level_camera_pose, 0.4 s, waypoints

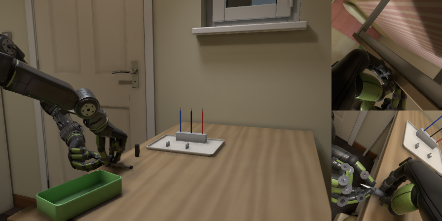R -178 303 859, -1 100 0, 50 0 87, 6, tips 13 34 124, 22 55 125, 4 55 124, -11 43 56, -22 42 51. L -214 309 876, 91 0 -42, 39 -36 85, 1, tips 15 -39 124, 24 -55 125, 6 -56 125, -10 -42 58, -22 -41 52. Base. Camera 317, 0 17 99, 100 2 0
R456576465499600500550500587006t500500500i500500500m500500500r500500500l500500500 L447577469591500458539464585001t500500500i500500500m500500500r500500500l500500500 B500500500

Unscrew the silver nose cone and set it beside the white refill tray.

R455578464498600500549501587000t506532486i499484494m501489495 L447578469591498458539540583000t501492497i500502499m500504499r500500501
